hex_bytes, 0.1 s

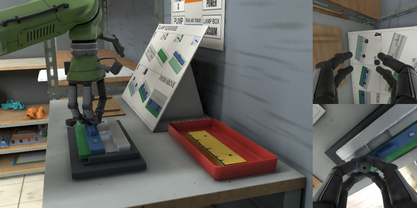R -162 227 758, 1 100 0, -31 0 -95, 0, tips 19 -6 146, 18 6 146, -18 5 146, -18 -6 145. L -149 132 1108, 61 71 34, 71 -68 15, 55, tips 18 35 146, 18 -35 147, -18 -35 146, -18 35 147. Base. Camera 1155, 0 25 97, 100 2 0

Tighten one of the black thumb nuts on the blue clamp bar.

7FB8028028067F9AA1FFF800800800800800800800800800800800800800800800800800800912800800800800800800800800800800800800800800800
